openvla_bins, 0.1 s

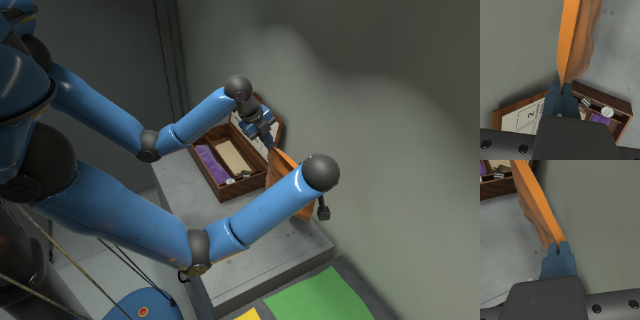R 189 55 818, 12 13 98, 92 -39 -6, 2. L 92 -52 943, 43 60 67, -78 63 -6, 3. Base. Camera 880, 0 -76 -65

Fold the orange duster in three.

128 128 128 128 128 128 0 128 128 128 128 128 128 3 128 128 128
